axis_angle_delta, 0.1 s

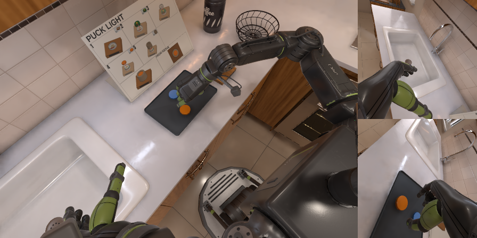R 484 29 75, 33 -1 -94, 2 100 0, 39, tips 15 10 124, 15 83 125, 6 44 74, -10 40 66, -21 39 60. L 305 376 350, 80 -19 -56, 0 -95 32, 96, tips 15 12 123, 21 -106 124, 4 -106 125, -13 -107 122, -28 -104 102. Base. Camera 183 267 684, 38 -24 -90, -62 -78 -5

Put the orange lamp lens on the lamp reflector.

right position: -0.3 1.4 -2.4; rotation: 0.41 -0.43 0.80 0.7; gripper: 3.8; thumb: -0.1 0.0 0.0; index: 0.0 0.1 0.0; middle: 0.0 0.0 -0.1; ring: 0.0 0.1 -0.1; little: 0.0 0.0 0.0
left position: 0.0 0.0 0.0; rotation: 0.76 -0.30 -0.58 0.1
base: 0.0 0.0 0.0
